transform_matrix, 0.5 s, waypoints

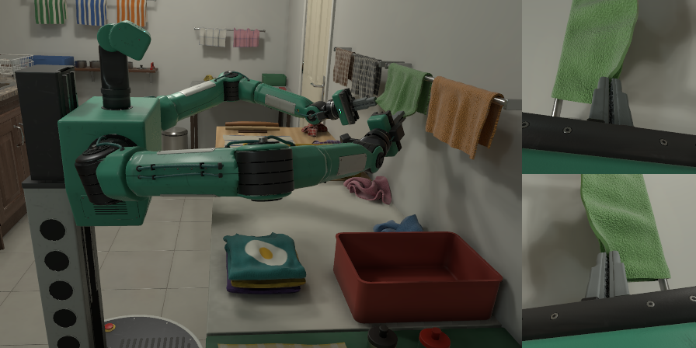R 816 -74 363, 66 67 33, -43 -2 90, 3. L 814 138 363, 69 -65 32, 42 -1 -91, 3. Base. Camera 315 -1192 610, 11 93 -34, 99 -10 3
right matrix: -0.613 -0.430 0.662 0.816 0.741 -0.023 0.671 -0.074 -0.274 0.902 0.333 0.363; gripper: 0.003
left matrix: -0.598 0.417 0.685 0.814 -0.757 -0.011 -0.654 0.138 -0.265 -0.909 0.322 0.363; gripper: 0.003
base: 0.000 0.000 0.000

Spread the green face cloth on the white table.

right matrix: -0.718 -0.125 0.685 0.798 0.692 -0.020 0.722 -0.074 -0.077 0.992 0.101 0.371
left matrix: -0.678 0.129 0.724 0.795 -0.730 0.000 -0.683 0.138 -0.088 -0.992 0.094 0.371
base: 0.000 0.000 0.001
